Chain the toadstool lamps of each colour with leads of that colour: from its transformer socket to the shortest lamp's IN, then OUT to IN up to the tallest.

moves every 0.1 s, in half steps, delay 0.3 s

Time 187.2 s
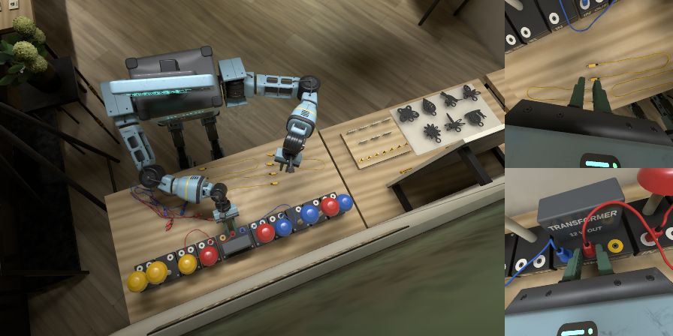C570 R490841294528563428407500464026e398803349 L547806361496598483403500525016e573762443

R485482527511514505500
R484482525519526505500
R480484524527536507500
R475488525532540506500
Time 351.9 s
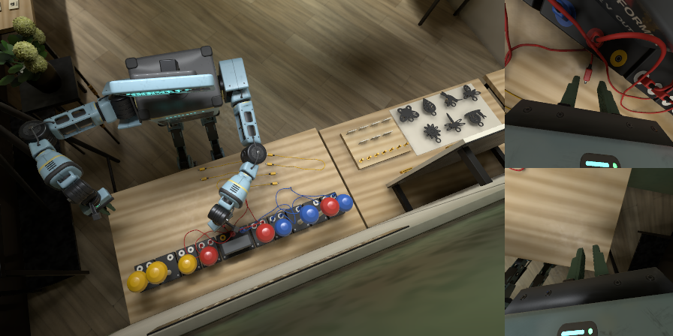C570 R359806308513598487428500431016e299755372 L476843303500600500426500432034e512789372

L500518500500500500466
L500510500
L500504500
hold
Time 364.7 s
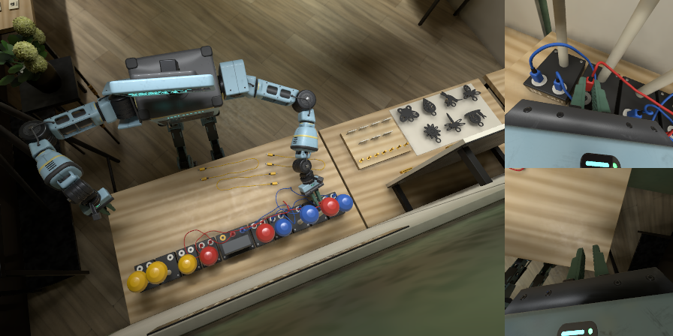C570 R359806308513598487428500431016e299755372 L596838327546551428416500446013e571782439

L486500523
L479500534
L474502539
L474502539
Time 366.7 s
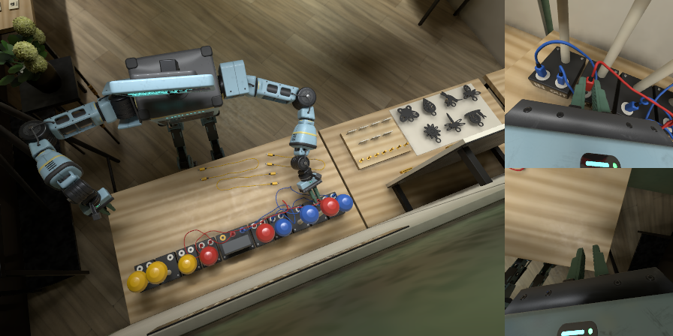C570 R359806308513598487428500431016e299755372 L594837331546551428416500446013e572782443

L502506500499500498500e501496496
L502510500497500497500
L500510500
L500512500
L500512500
L500512500
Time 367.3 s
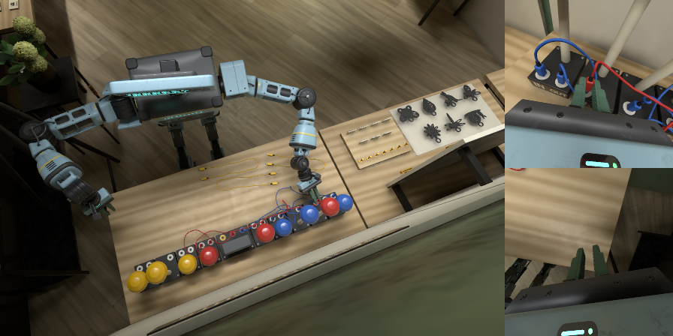C570 R359806308513598487428500431016e299755372 L594838331547550427416500446013e572781443

L500516500
L500522502502500500500
L500524502
hold
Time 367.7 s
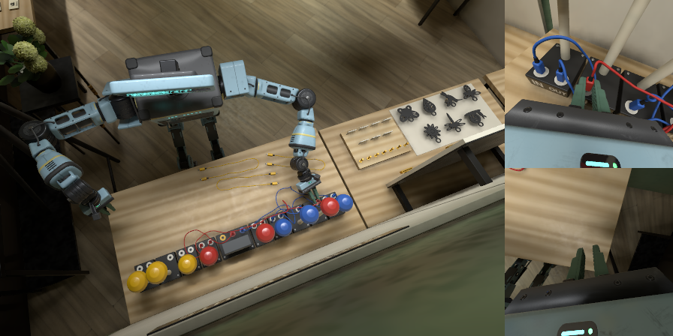C570 R359806309513598487428500431016e299755372 L594840331547549427416500446013e572782442

hold
L500514502
L500504500503500503500
L500498500
L500492500
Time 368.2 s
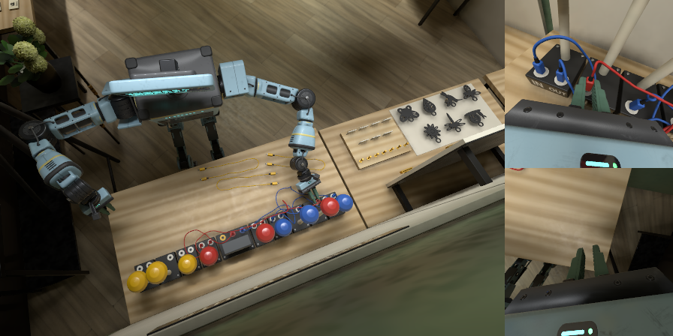C570 R359806309513598487428500431016e299755372 L594840331548548426416500446013e571783442

L503492497
L503496495
L503502497
L502504499
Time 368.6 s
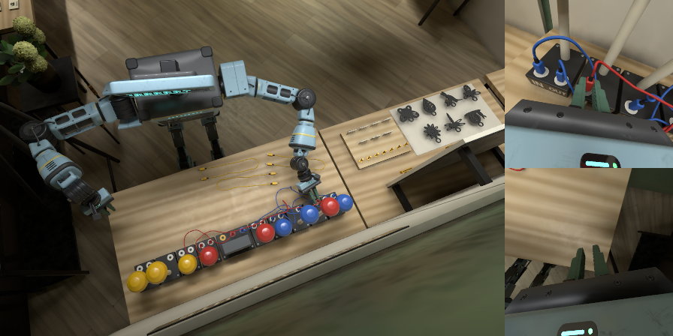C570 R359806308513598487428500431016e299755372 L594839331547549427416500446013e572782443

L500508500
L500510500
L500516500
L500520502502500500500
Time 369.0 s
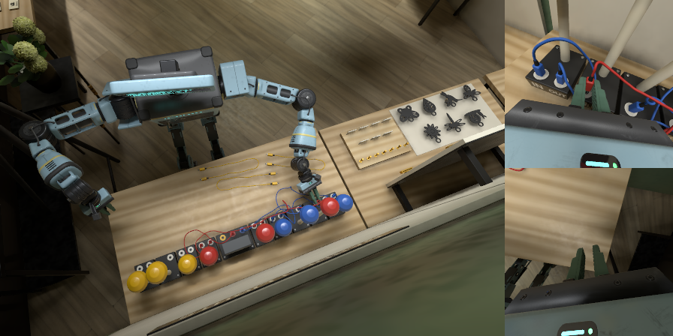C570 R359806308513598487428500431016e299755372 L594839330547549427416500446013e572782442

L500516502
hold
L500514502
hold
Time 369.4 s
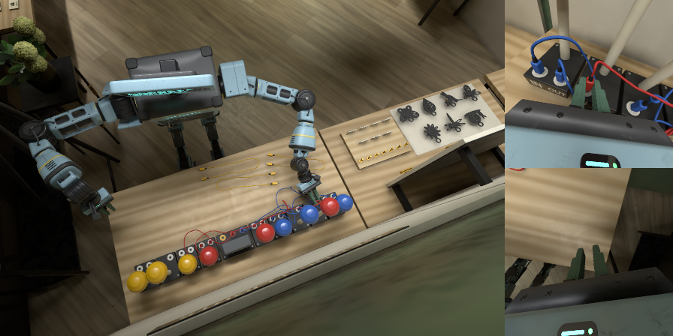C570 R359806309513598487428500431016e299755372 L594841330547549427416500446013e571784442

L500516502503498503500
L499524504509498506500
L497534505513500507500
L497538505511502507500
L496544507511500507500
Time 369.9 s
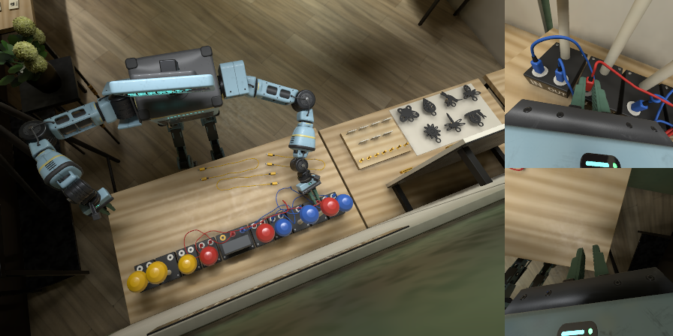C570 R359806309513598487428500431016e299755372 L594842330548549427416500445013e571784441

hold
L496544507
hold
hold
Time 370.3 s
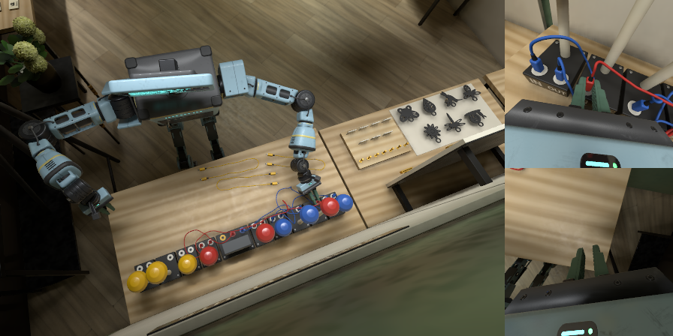C570 R359806309513598487428500431016e299755372 L594842330547551428416500445013e571784441

L499530506509502504500
L499520504507502504500
L500508502
L502498500504500501513
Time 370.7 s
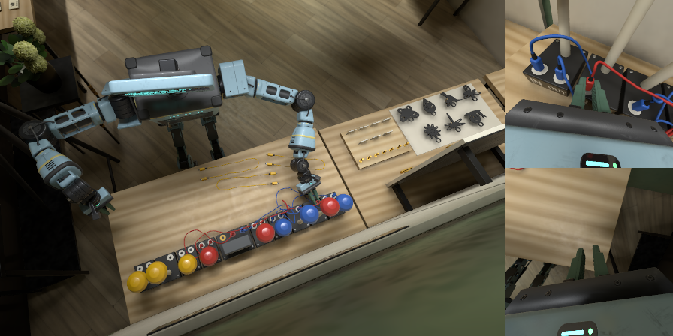C570 R359806309513598487428500431016e299755372 L594842330547551428416500445013e571784441

hold
hold
L500498500
L498498501
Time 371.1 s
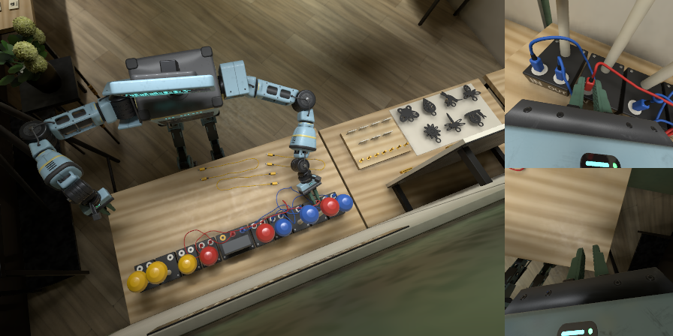C570 R359806308513598487428500431016e299755372 L594842331546553429416500446024e571783441

L491492512
L481482526502500500510
L464468549505496503500
L441458564510492509500
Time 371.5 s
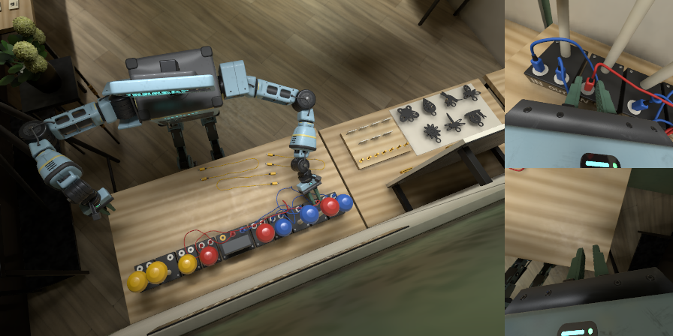C570 R359806308513598487428500431016e299755372 L594842331546553429416500446026e571783441

L418464567522484518500
L399480562531478524500
L386494553534476529500e501492471
L380502545535474533500e499496446
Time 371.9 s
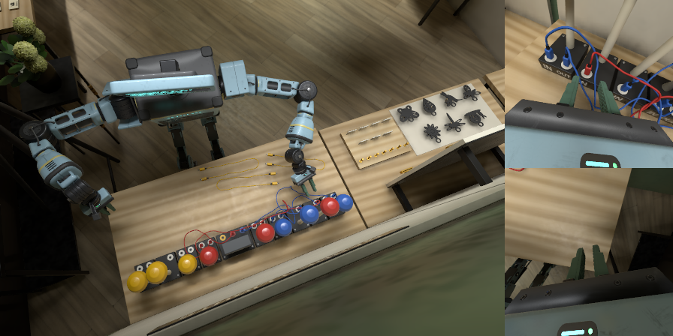C570 R359806309513598487428500431016e299755372 L584834343547560435419500442036e573778450

L375502540535474535500e495508435
L376504536533476535500e490516430
L375504532530476536500e487514427
L374504529529474540500e484512428
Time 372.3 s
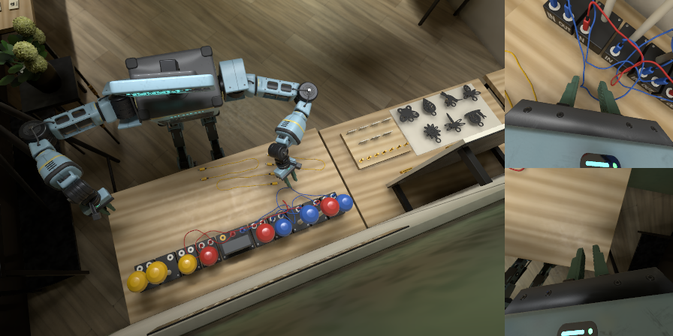C570 R359806308513598487428500431016e299755372 L559832354540583461431499428036e573776445

L372502529527474541500
L374502529525474541500
L372504529523474542500
L372504527520474544500
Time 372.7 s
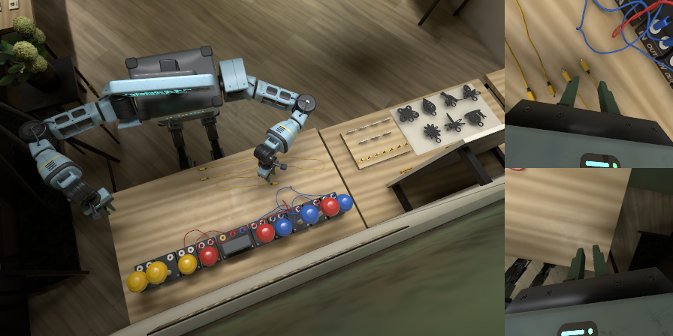C570 R359806308513598487428500431016e299755372 L532832361520597487446500416036e570778430

L375502525518476545500e483522469
L374502527515476547500e485524478
L372502529513474546500e485532486
L372504527512474546500e485540492
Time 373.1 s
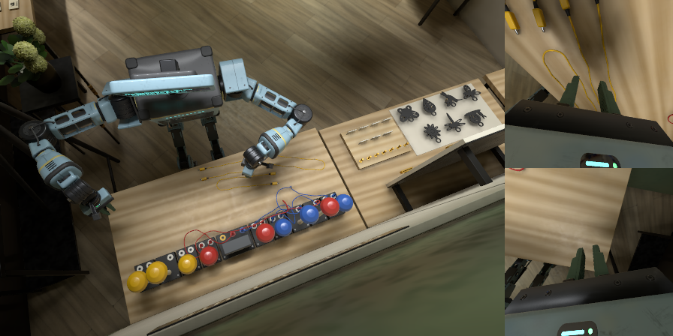C570 R359806308513598487428500431016e299755372 L504833367490599504463500407036e566784420

L375508525509474547500
L378516526507474549500
L403528520503476546500
L430538510503480540500
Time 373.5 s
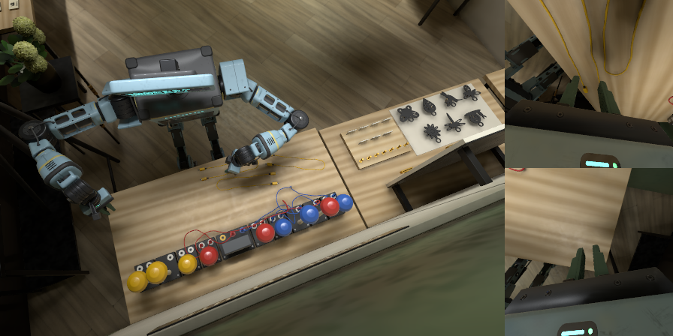C570 R359806308513598487428500431016e299755372 L477833374456590508482500402036e563790416

L456536504502486527500
L475528500498492516500
L488516499498496508500
L496508499
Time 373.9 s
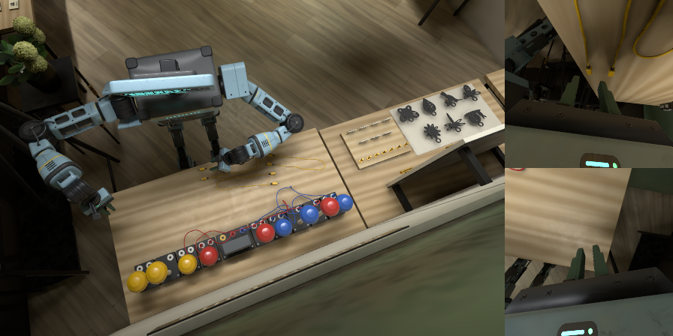C570 R359806309513598487428500431016e299755372 L458839377430572502498501400036e560802420

hold
hold
hold
hold
